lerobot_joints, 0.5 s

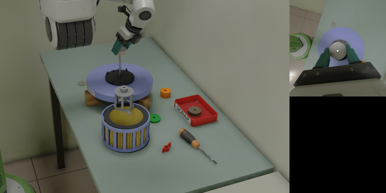R joints -128 90 102 100 -64 -97 51, 324 488 237, -45 21 -87, 42 91 0, 51. Torso joints 483. Base. Camera 760 -981 998, -18 82 -54, 97 24 3
{"j1.pos": -127.6, "j2.pos": 89.8, "j3.pos": 101.9, "j4.pos": 100.2, "j5.pos": -64.4, "j6.pos": -97.2, "j7.pos": 51.4, "grip.pos": 55, "t1.pos": 482.7, "forward.pos": 0.0, "left.pos": 0.0, "turn_left.pos": 0.0}

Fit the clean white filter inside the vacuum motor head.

{"j1.pos": -127.0, "j2.pos": 86.6, "j3.pos": 104.3, "j4.pos": 98.5, "j5.pos": -61.2, "j6.pos": -95.1, "j7.pos": 50.9, "grip.pos": 48, "t1.pos": 482.5, "forward.pos": 0.3, "left.pos": 0.0, "turn_left.pos": 0.0}
